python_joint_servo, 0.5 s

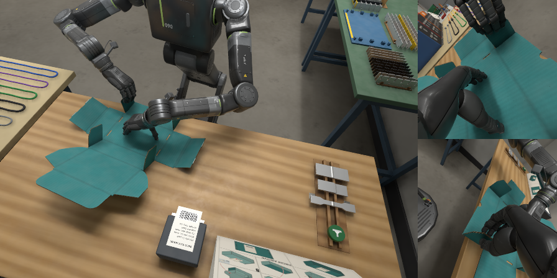R joints 51 53 -58 124 83 -65 -32, 347 -118 64, 11 0 -99, 1 100 0, 11, tips 15 34 125, 21 60 125, 4 60 125, -13 61 121, -28 63 109. L joints 57 26 -63 87 83 -67 -43, 462 16 15, 2 -3 -100, 0 100 -3, 96, tips 15 12 122, 21 -106 124, 4 -106 125, -13 -107 122, -28 -103 103. Torso joints 320. Base. Camera 884 426 762, -55 -17 -82, -36 93 5
right.servo_j([0.881, 0.932, -1.010, 2.157, 1.442, -1.136, -0.553])
right.gripper.move(0.011)
right.move_thumb(0.015, 0.034, 0.125)
right.move_index(0.021, 0.060, 0.125)
right.move_middle(0.004, 0.060, 0.125)
right.move_ring(-0.013, 0.061, 0.121)
right.move_little(-0.028, 0.063, 0.109)
left.servo_j([0.996, 0.452, -1.093, 1.511, 1.455, -1.174, -0.749])
left.gripper.move(0.096)
left.move_thumb(0.015, 0.012, 0.122)
left.move_index(0.021, -0.106, 0.124)
left.move_middle(0.004, -0.106, 0.125)
left.move_ring(-0.013, -0.107, 0.122)
left.move_little(-0.028, -0.103, 0.103)
torso.move(0.320)
base.move(0.000, 0.000, 0.000)

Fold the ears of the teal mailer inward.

right.servo_j([0.883, 0.931, -1.009, 2.155, 1.443, -1.137, -0.553])
right.gripper.move(0.000)
right.move_thumb(0.015, 0.043, 0.125)
right.move_index(0.021, 0.050, 0.126)
right.move_middle(0.004, 0.051, 0.125)
right.move_ring(-0.013, 0.052, 0.122)
right.move_little(-0.028, 0.055, 0.109)
left.servo_j([0.990, 0.449, -1.109, 1.496, 1.442, -1.182, -0.749])
left.gripper.move(0.088)
left.move_thumb(0.017, 0.008, 0.123)
left.move_index(0.021, -0.106, 0.125)
left.move_middle(0.005, -0.093, 0.128)
left.move_ring(-0.013, -0.106, 0.121)
left.move_little(-0.029, -0.104, 0.102)
